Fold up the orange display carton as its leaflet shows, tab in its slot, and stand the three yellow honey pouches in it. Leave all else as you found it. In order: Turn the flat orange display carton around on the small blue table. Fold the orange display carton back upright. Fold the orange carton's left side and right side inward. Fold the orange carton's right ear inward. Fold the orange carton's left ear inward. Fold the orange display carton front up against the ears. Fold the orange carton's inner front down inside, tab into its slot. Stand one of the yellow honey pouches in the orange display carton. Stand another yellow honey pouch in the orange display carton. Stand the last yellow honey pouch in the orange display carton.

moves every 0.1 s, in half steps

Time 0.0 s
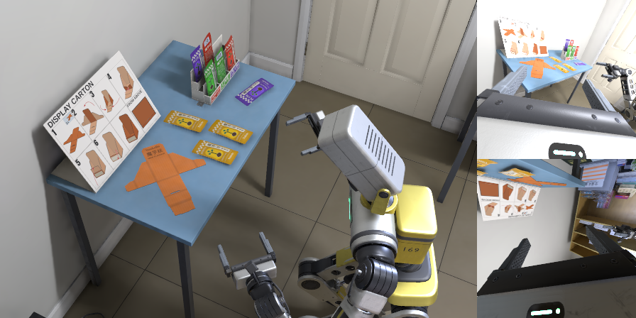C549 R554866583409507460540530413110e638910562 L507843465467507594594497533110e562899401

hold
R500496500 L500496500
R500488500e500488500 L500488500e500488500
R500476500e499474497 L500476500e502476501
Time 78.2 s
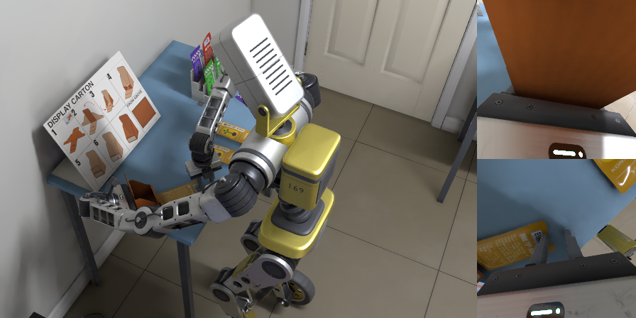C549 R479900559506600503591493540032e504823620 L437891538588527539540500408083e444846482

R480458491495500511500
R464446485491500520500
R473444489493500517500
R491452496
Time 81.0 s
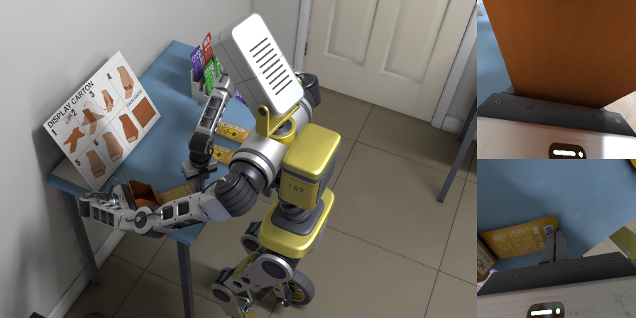C549 R473899555495600498590505544001e504823619 L437891538588527539540500408083e444846482

R487446494
R481428489
R471414485
R465408484
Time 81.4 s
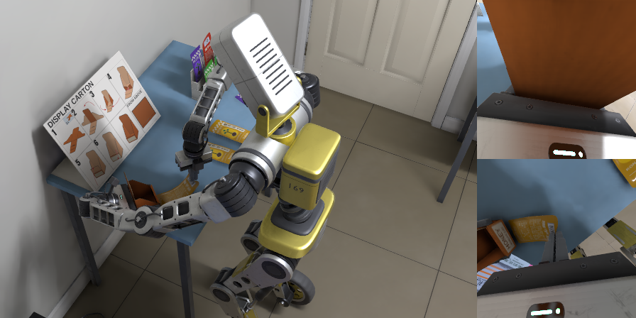C549 R468882553495600498590505544001e500816619 L437891538588527539540500408083e444846482

R465406484
R468406483
R475410488501502498500
R482416490
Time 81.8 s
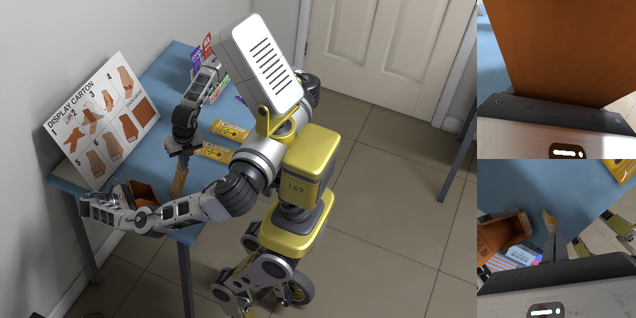C549 R462862550496600498590504544001e496805616 L437891538588527539540500408083e444846482

R489428495501502498500
R497438498
R502454501501502498500 L503500502
R505468503 L509500504
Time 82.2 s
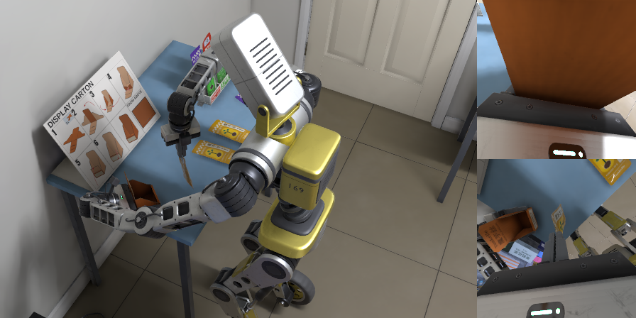C549 R461849549497600499590503543001e495798614 L438891539588527538540500408083e444846482

R507482504499502497500 L517500507
R508490503 L524500511
R508494503501502498500 L530500513
R508494503 L536500515
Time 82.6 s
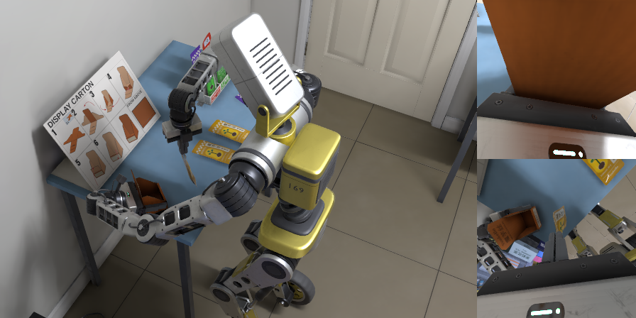C549 R463847550498600499591502541001e496796615 L444891541588528538540500408083e446849477

R508494503501502498500 L541500518
R506496502 L543500519
R503498502501500498500 L541500518
R503498502 L538500516
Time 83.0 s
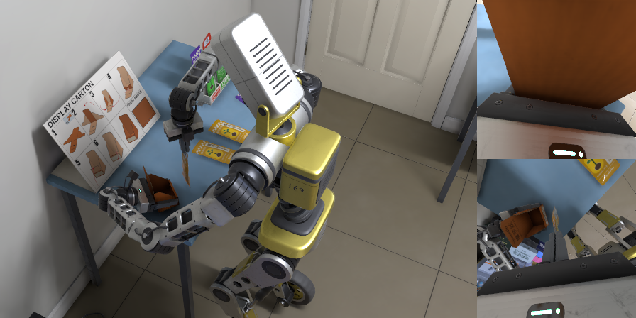C549 R464846550499600500591501541001e496796615 L452891545588527538540500408083e449853473

R503498502 L531500514
R503496502500502500500 L528500512
R503496502 L520500509
L511500505
